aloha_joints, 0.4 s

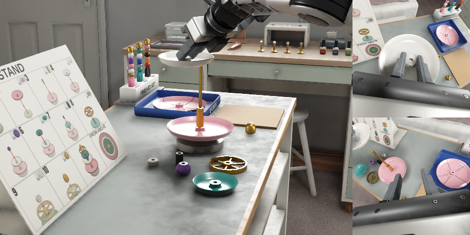R joints 110 78 -91 108 -78 56 -3, 505 -296 270, 64 42 -64, 55 -83 0, 42. L joints 117 23 -109 92 -96 39 41, 576 -22 251, 60 -47 -64, -62 -79 0, 23. Torso joints 343. Base. Camera 352 1195 484, 19 -94 -30, -98 -20 0
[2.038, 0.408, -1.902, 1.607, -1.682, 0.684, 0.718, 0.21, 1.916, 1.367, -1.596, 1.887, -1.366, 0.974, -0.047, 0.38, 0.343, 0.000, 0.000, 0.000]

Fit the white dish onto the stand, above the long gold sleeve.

[2.000, 0.266, -1.800, 1.486, -1.538, 0.695, 0.518, 0.11, 1.916, 1.367, -1.596, 1.888, -1.367, 0.973, -0.046, 0.38, 0.343, 0.000, 0.000, 0.000]
